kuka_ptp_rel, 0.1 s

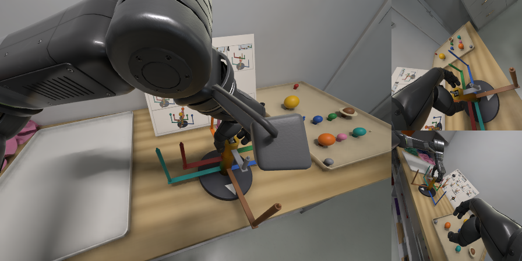R joints 24 101 33 75 144 -97 -50, 433 -466 1010, 16 27 -95, 47 82 31, 42, tips 15 18 124, 24 75 125, 6 75 125, -10 40 66, -21 39 60. L joints 133 24 -77 114 89 -75 38, 459 -46 903, 10 5 -99, -56 83 -1, 41, tips 14 -19 124, 23 -74 126, 6 -76 125, -10 -42 59, -22 -41 53. Torso joints 68. Base. Head 6 23. Camera 277 7 1116, 71 9 -70, 9 -100 -4

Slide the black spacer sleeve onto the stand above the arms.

R: GRIP(41.8)
L: GRIP(42.3)
L: SET_ring({ring_x 0.0, ring_y -1.1, ring_z -1.1})
